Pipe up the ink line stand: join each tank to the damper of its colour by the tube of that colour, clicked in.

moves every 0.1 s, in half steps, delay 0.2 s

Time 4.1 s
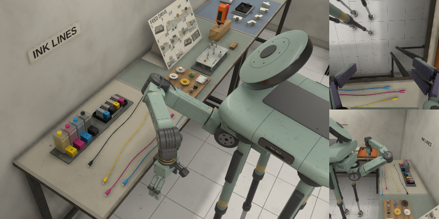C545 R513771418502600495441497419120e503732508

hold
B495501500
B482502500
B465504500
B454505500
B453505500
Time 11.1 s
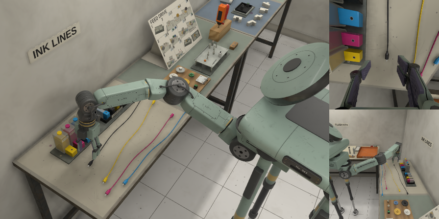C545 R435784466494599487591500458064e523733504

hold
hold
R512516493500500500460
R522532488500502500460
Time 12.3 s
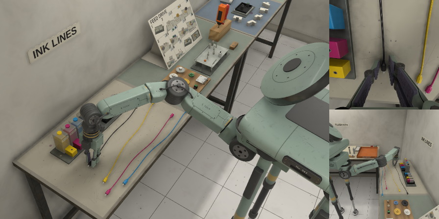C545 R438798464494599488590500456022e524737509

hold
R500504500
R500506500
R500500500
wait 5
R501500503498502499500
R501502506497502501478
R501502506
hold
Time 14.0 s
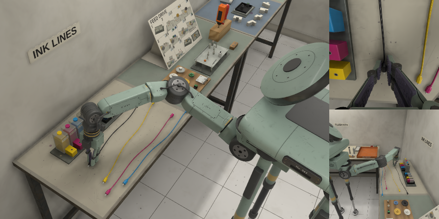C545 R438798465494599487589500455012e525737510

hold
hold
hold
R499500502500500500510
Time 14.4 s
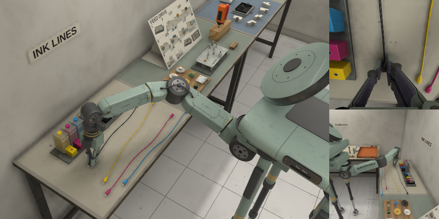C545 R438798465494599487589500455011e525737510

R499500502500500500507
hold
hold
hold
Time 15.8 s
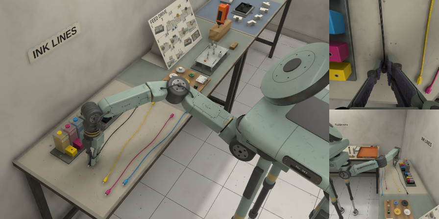C545 R439798466494599487589500455012e525737510

hold
hold
hold
hold
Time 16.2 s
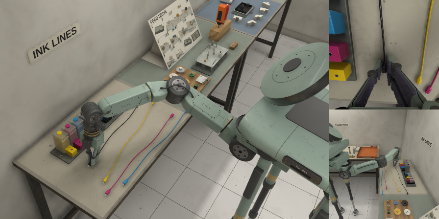C545 R438798466494599487589500455011e525737510

R502478501503500499500
R504454505504498501500
R507436512518490502500
R510438521531482504500e500472481
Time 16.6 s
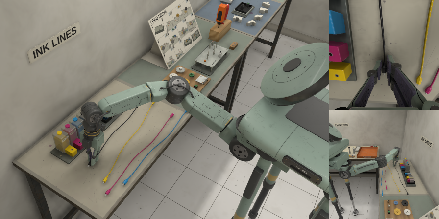C545 R439797466494599487589500455011e525736510

R510448525541478503500e495488482
R510458528546476504500e494496487
R509464530547474505500e497490486
R508470532547474505500e503480488
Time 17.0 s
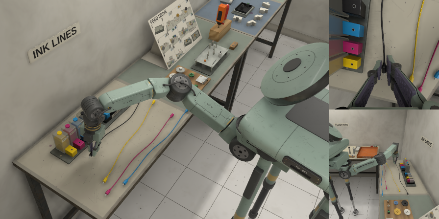C545 R440785470492600505594509466011e526731507

R507474533547474505500e504484493
R506478535547474505500e506488499
R507484536547476505500
R506486538547476505500e511486505
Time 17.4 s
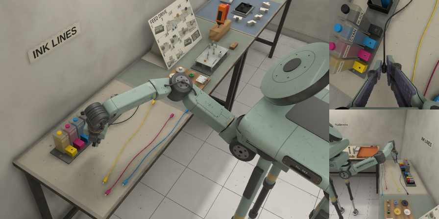C545 R442778476485592536597520489011e526728505

R503488535547474505500e508496510
R499494535547474505500e508498510
R499498535547474505500e507504514
R497498534544476505500e506506516
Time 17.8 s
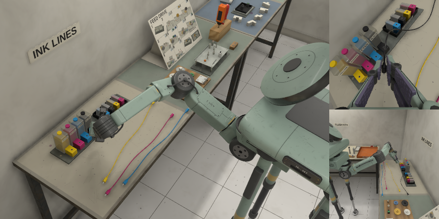C545 R443775484473575560596523515011e528726506

R495502533544474505500e506506516
R493506529546474504500e503512517
R491508528547474505500e503512514
R489510524546476506500e504500505
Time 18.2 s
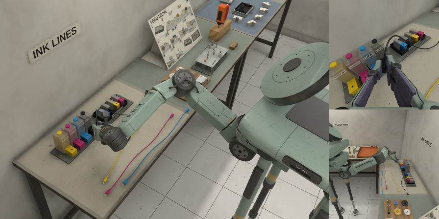C545 R442774491458551575590518539011e529726509

R487512523542478506500
R487516523536480504500
R487522523522488503500
R487526520509494501500
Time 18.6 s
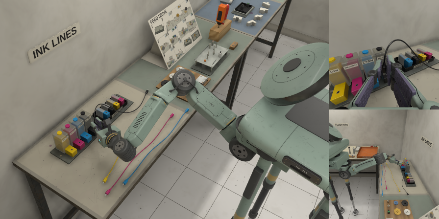C545 R440777496443524578581505558011e530727511

R490518512
R497508505
R500500500500500500500
hold
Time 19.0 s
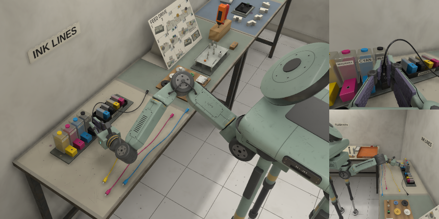C545 R438781500438515577578500563011e530729512

hold
hold
hold
hold
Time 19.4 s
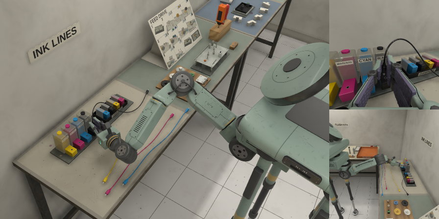C545 R438781500438515577578500563011e530729512

hold
hold
hold
hold
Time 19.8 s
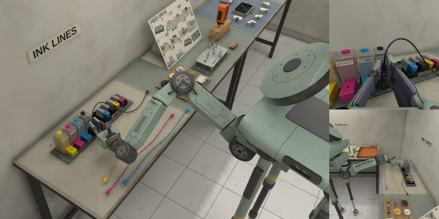C545 R438781500438515577578500563011e530729512

hold
R502510504
R506520506501500498500
R503522507
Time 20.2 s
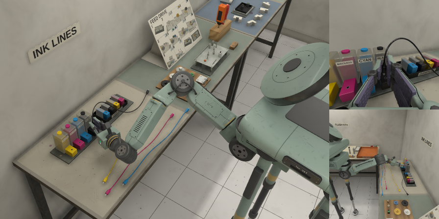C545 R438781500438515577578500563011e530729512

R499516504
R498512503
R499512502
R499514502
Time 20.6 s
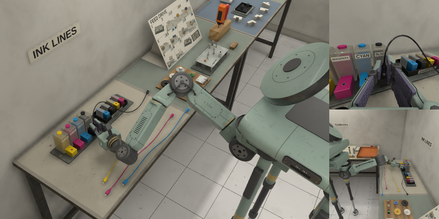C545 R438785501438515577578499563011e529731512

R500518500
R500522500497500498500
R500528500
R500532500494500494500
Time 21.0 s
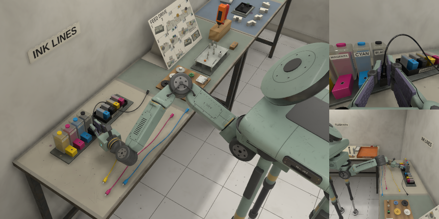C545 R438786501438514577578499563011e528733512

R497536501493500493500
R497542501491498492500
R497546501491498489500
R497546501
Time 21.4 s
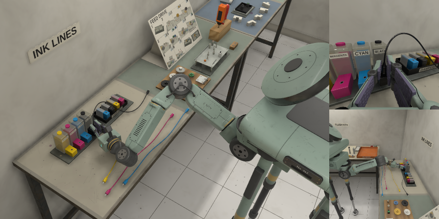C545 R438787501438513577578500562011e528734512

hold
hold
hold
R498530499493498493500
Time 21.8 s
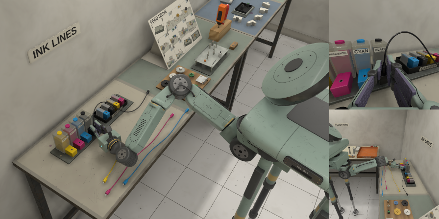C545 R438788501438514577578499563011e528734513

R500520500496498495500
R500508500498500496500
R498498499498500499500
R498496499
hold
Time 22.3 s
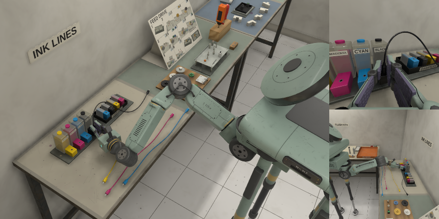C545 R438788501438514577578499563011e528734513

hold
R501498498500500500510
R502498497
R515494481500498500500e502486494
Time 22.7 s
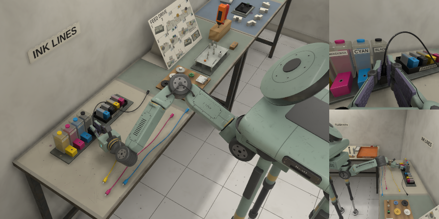C545 R438788501438515577578499563011e528734513

R530492469501494496500
R534488470504484483500e524470514
R531488482504476472500e545478541
R525488495507470464500e559488563
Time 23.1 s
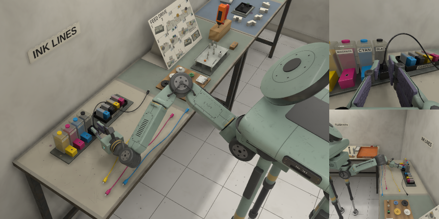C545 R442786497436516575576496565021e529731512

R524488504506466461500e570498575
R523486513506464461500e578504578
R524486518506464461500e584510577
R527486525509464461500e585518571
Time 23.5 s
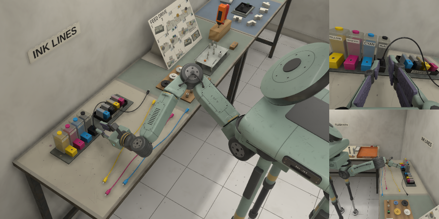C545 R447784496428529563559478578021e540728523

R530486531509464461500e589524566
R531486540508464459500e591530562
R531486547506464461500e585536553
R536486555508464462500e581542548
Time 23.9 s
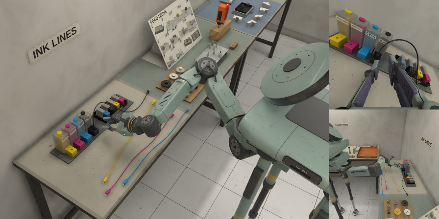C545 R453780501425549544525459588021e557731538

R539488561509464461500e577530536
R540490567509464461500
R541490572508462459500
R544490575506464461500
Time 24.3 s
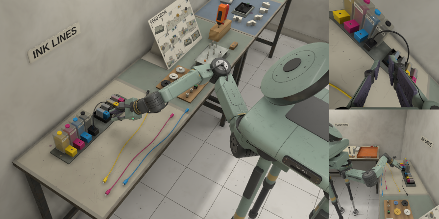C545 R461778513432568528490453588021e574738547

R545494580506464461500
R548498587509464461500
R550498588510462459500
R548500587510462459500
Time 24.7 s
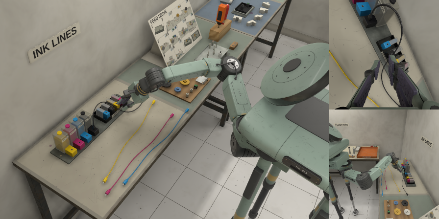C545 R470776529447583516456456578021e586737549

R546502586508464459500
R547506589508466459500
R546508586509464461500
R544510582509464461500
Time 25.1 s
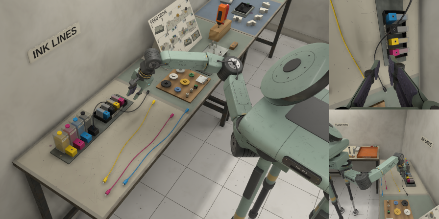C545 R480776548470595510426470560021e587736549

R543512581509464461500
R541520580509468465500
R539528579508474469500
R530532560506484480500
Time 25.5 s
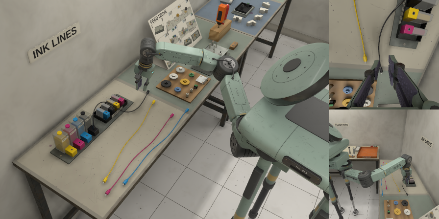C545 R489778564493599510408490538021e582735548

R517530535
R509520515504498498500
hold
hold
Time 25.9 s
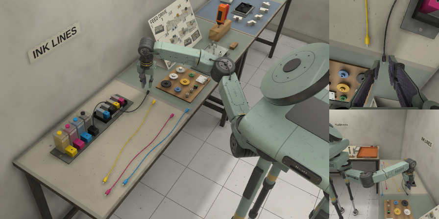C545 R495784575504599513404500529021e579737548

hold
R499522502
R499544502
R499560502
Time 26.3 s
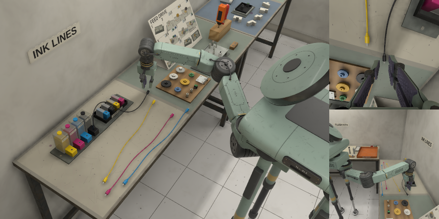C545 R495784575504599514404500528021e580737548

R501558503
R502546501
R500528500
R498512499
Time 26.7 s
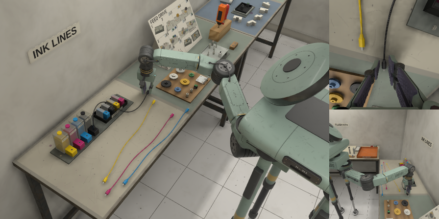C545 R495796576504599514404500528021e581742550

hold
R500502500500500500479
hold
hold
hold
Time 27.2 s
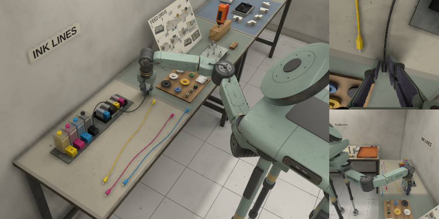C545 R495798576504599514404500529021e581744551

hold
hold
hold
hold
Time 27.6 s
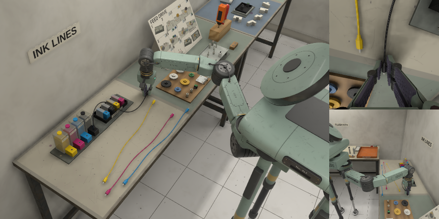C545 R495798576504599514404500529012e581744551

hold
hold
R496480495
R494454491
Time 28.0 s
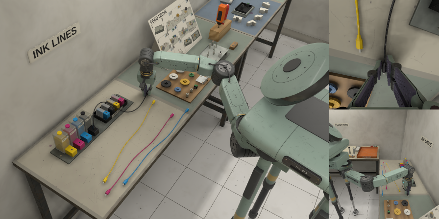C545 R495798576504599514404500529011e581744551

R487420484498502503500
R482398481497508508500
R478386476498516518500
R475386472496526528500
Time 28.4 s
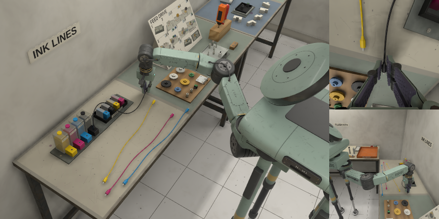C545 R493789574503599514404499529011e580740549

R475398469493532536500
R474408471491534539500
R474420471492534538500
R473422468492536538500e528500504
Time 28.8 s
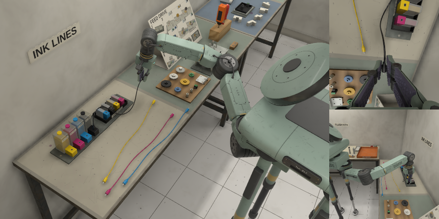C545 R488766568487599511412483545011e582731546

R473430465491536539500e524516511
R473436468491536539500e525514509
R473442468492534541500
R473448465494534539500
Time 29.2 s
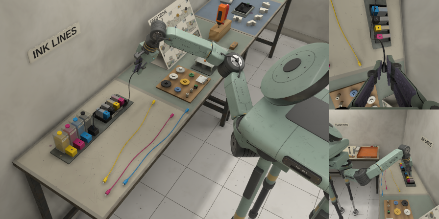C545 R483750562464592512433465566011e588730547

R471454464494534539500e517514507
R473458465491536539500e511522509
R473466465491534539500e510514507
R474472466492536541500e513500502
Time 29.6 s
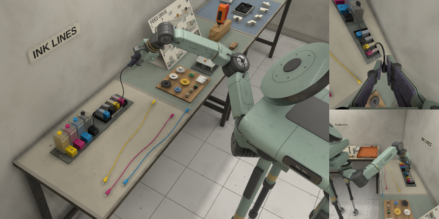C545 R477739555443580520464454581011e593731548

R474480466494536539500
R474488466491536539500
R476496467491536539500
R476502467494536539500e478514505
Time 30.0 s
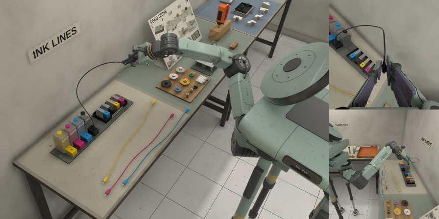C545 R472733548430563533499453588011e595732548

R477508470494536539500e457534510
R477514473491534539500
R479520474491536539500
R482526476494536539500
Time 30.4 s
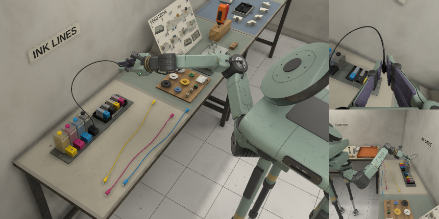C545 R467733541425545548533462586011e590734549

R483532479494536539500
R483542479492536541500e429510487
R479562477492534538500e420516483
R478584476495528530500e422512477
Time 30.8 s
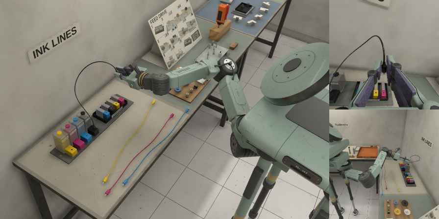C545 R463738536429527565562480576011e579737548

R477608480495518518500e438512481
R479622488e454502482
R483616501e471512490
R487606506e476516493
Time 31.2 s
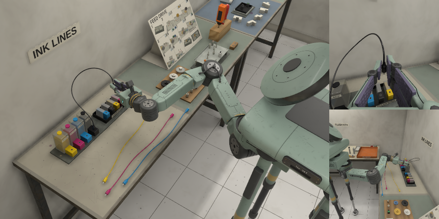C545 R458755531438515577578499563011e563740544

R488582507e484520499
R493550507e490516501
R498524503e496510499
hold
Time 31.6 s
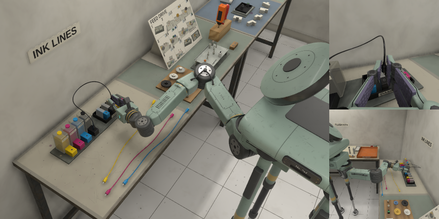C545 R455776532439515578578500562011e558743542

hold
hold
hold
R499506502e498496499
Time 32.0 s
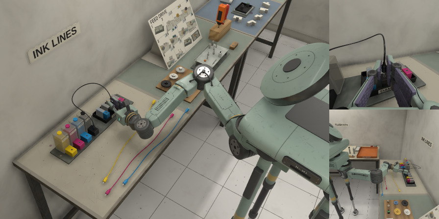C545 R455779532439515577578500562011e557744543

R498512503e496488495
R498514503e494482491
R498514503e494484491
R498512503500500500500
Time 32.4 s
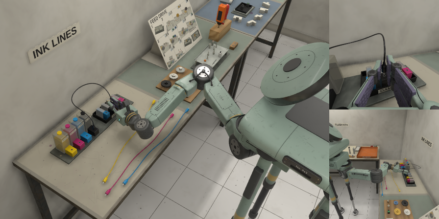C545 R455780533439515577578500562011e557743542

R499512502
R500514500
R500518500
R500524500498500496500
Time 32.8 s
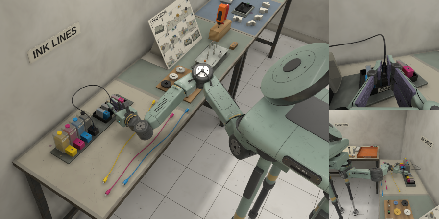C545 R454782533439515577578500562011e556742541

R499530502496500495500
R499532502494500494500
R499538502493500493500
R497542501491498492500
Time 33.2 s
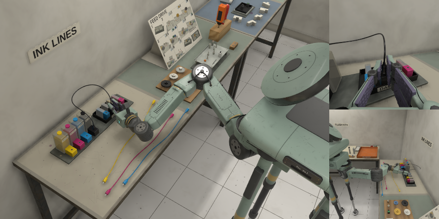C545 R455783533439513578579499562011e555743541

R497548501489498491500
hold
R497544501
R497530501493500493500
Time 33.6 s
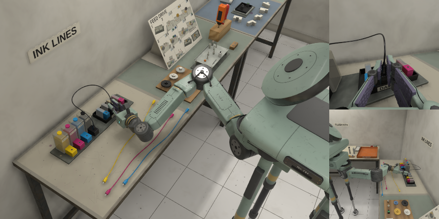C545 R455784533438513578578500562011e555744541

R497520501494500494500
R498508499495500497500
R498498499498498499500
R498496499
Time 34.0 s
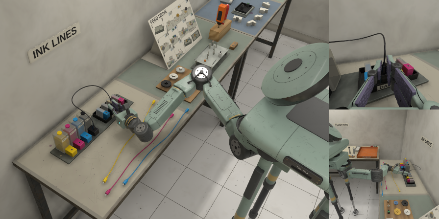C545 R455785533439514578579499562011e555744541

hold
hold
R498498499499500502510
R502498497
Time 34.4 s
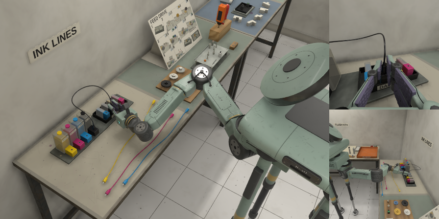C545 R454785533439515578578499562011e556743541

R512496482e498492496
R525492466496502499500
R530486455482508498500
R528482454469516496500e486488488
